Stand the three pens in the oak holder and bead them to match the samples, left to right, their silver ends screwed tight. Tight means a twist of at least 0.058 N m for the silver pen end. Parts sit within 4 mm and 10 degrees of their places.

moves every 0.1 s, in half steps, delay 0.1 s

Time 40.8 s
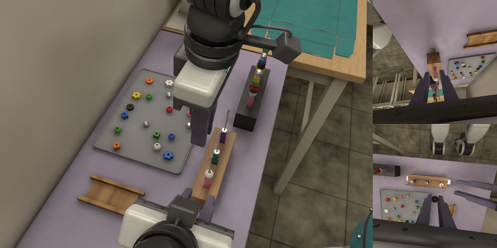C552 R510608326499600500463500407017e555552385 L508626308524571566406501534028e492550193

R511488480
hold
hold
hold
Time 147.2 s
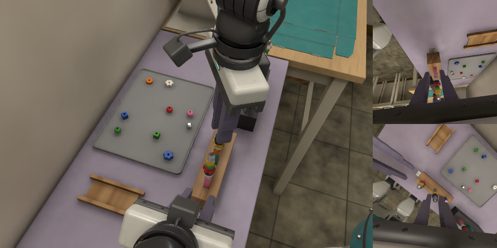C552 R518614333500600500479500598021e568540389 L508626308524571566406500534028e492550193

R500500500500394500500
R500502500500392500500e497514503
R500500500500392500500
R500500500500394500500
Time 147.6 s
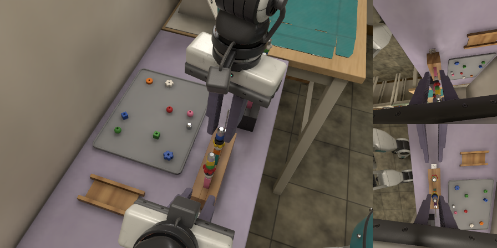C552 R518615333500600500409500542021e568543390 L508626308524571566406500534028e492550194

R500500500502394499500e495512504
R500500500502392499500
R500500500500392500500
R500502500499392498500e499510502
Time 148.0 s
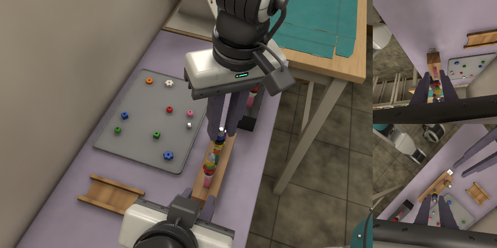C552 R518614333500600500404500472021e567546390 L508626308524571566406500534028e492550194

R500500500500392500500
R500498500500394500500
R500500500502394499500e497510503
R500502500502392499500
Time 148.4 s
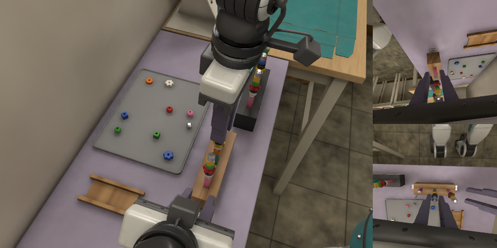C552 R518614333500600500465500406021e566549391 L508626308524571566406500534028e492550193

R500500500500392500500
R500500500500392500500e499510502
R500500500500400500500
R500500500500438500500
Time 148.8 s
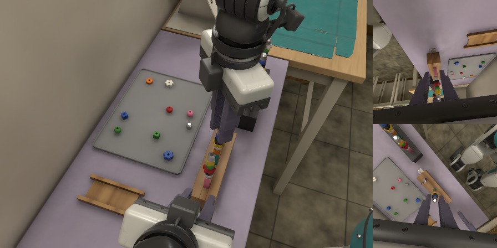C552 R518614333500600500544500410021e566551391 L508626308524571566406500534028e492550193

hold
R500500500
R500500500502500499486
hold
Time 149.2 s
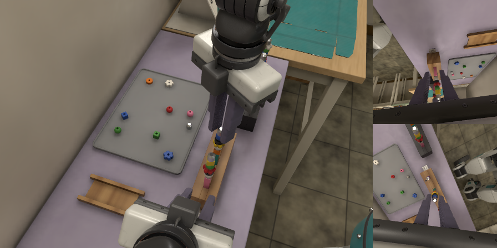C552 R518614333500600500560500420021e565552392 L508626308524571566406500534028e492550194

R500500500
hold
hold
hold
R500500500500546500500
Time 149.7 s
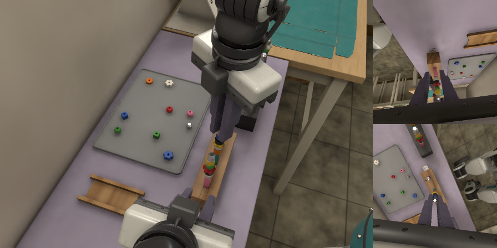C552 R518614333500600500560500420012e565552391 L508626308524571566406500534028e492550194

R500500500498592501500e506486498
R500500500498606501500
R500500500500606500500
R500500500500608500500
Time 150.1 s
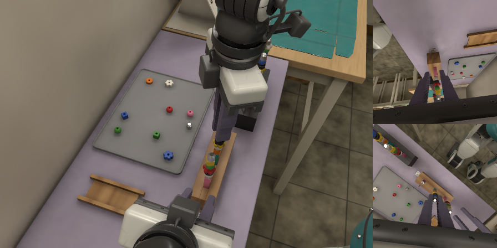C552 R518614333500600500509500400012e566550391 L509626308524571566406500534028e492550194

R500500500500608500500e503486497
R500500500500608500500
R500500500500608500500
R500500500500608500500e506484498
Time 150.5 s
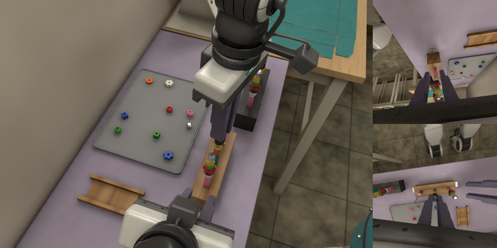C552 R518614333500600500433500426012e566548391 L509626308524571566406500534028e492550193

R500500500500606500500
R500500500500606500500
R500500500500608500500e503486497
R502500499500608500500
